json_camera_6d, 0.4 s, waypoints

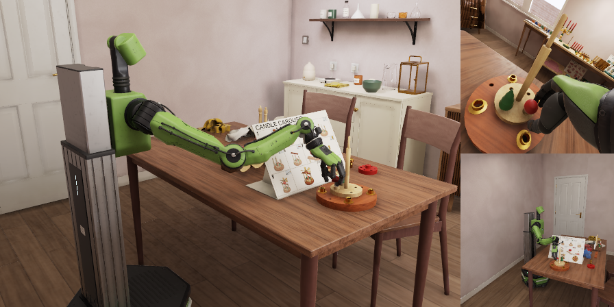R 377 98 1640, 13 93 34, 67 17 -72, 37, tips 15 21 124, 23 73 126, 7 73 126, -10 40 66. Base. Camera 672, -2 -95 -30
{"arm": {"position": [0.377, 0.098, 1.640], "rotation": [0.729, -0.321, 0.605, 0.672, 0.170, -0.720], "gripper": 0.037, "thumb": [0.015, 0.021, 0.124], "index": [0.023, 0.073, 0.126], "middle": [0.007, 0.073, 0.126], "ring": [-0.010, 0.040, 0.066]}, "base": [0.000, 0.000, 0.000]}

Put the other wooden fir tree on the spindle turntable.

{"arm": {"position": [0.369, 0.092, 1.663], "rotation": [0.708, -0.323, 0.628, 0.696, 0.169, -0.698], "gripper": 0.038, "thumb": [0.015, 0.021, 0.124], "index": [0.023, 0.073, 0.126], "middle": [0.007, 0.073, 0.126], "ring": [-0.010, 0.040, 0.066]}, "base": [0.000, 0.000, 0.000]}
